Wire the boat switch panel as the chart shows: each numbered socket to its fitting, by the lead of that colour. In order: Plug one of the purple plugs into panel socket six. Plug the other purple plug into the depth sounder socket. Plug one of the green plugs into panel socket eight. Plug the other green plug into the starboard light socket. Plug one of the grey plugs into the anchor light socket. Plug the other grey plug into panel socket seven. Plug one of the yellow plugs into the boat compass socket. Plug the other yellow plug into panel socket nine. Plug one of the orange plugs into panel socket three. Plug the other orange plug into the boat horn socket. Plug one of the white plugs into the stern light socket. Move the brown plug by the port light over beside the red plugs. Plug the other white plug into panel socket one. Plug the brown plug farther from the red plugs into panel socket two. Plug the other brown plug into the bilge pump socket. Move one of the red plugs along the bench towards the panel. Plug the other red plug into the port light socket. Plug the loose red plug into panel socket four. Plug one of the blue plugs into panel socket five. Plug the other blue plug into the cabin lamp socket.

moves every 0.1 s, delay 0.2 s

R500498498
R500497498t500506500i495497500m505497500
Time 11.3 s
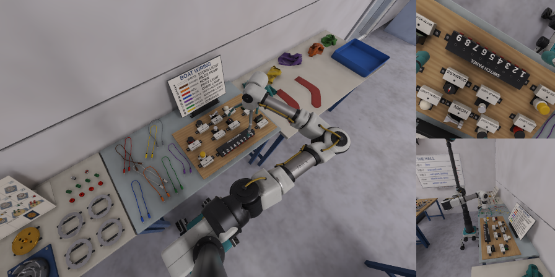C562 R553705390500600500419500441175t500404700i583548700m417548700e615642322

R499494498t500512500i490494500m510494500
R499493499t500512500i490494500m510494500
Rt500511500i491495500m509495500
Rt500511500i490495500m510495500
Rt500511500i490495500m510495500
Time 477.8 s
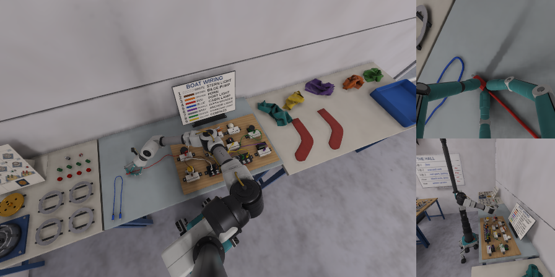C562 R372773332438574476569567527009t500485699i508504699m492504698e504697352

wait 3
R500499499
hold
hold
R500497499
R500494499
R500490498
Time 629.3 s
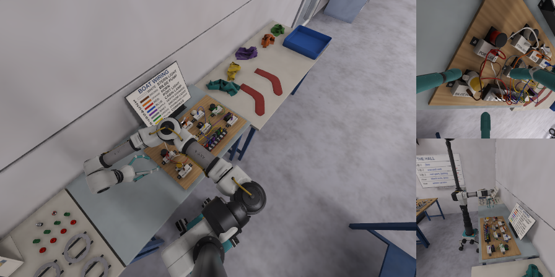C562 R421727328541577550548436560080t500454700i540523699m460523699e464648337

hold
hold
hold
hold
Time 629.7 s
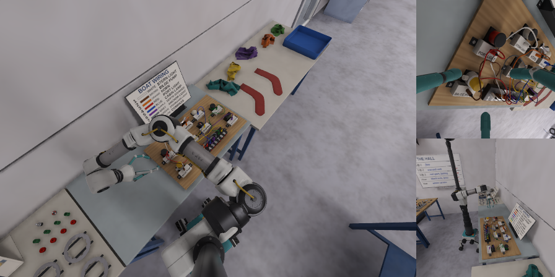C562 R421726328541577550549436559080t500454700i540523699m460523699e462634332

hold
hold
hold
hold
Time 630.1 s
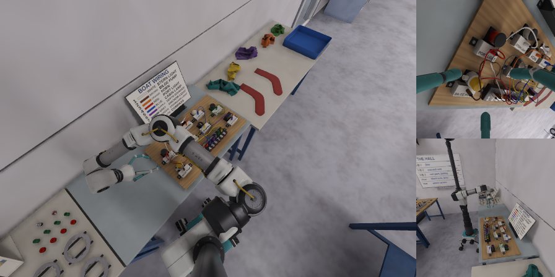C562 R421726328541577550549436559080t500454700i540523699m460523699e462634333

hold
hold
hold
hold
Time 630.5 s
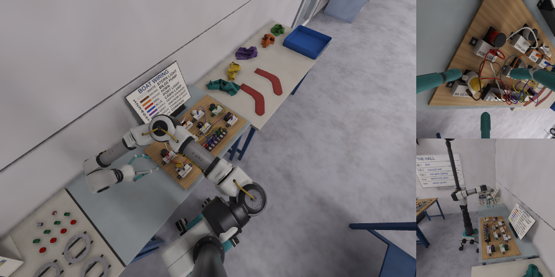C562 R421726328541577550549436559080t500454700i540523699m460523699e462634333

hold
hold
hold
hold
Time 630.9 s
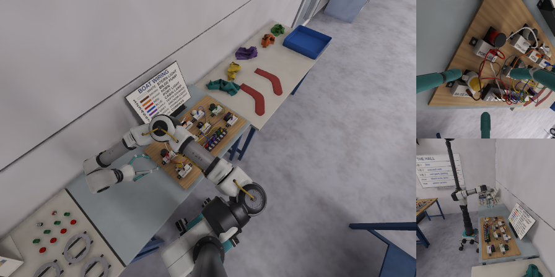C562 R421726328541577550549436559080t500454700i540523699m460523699e462634333

done
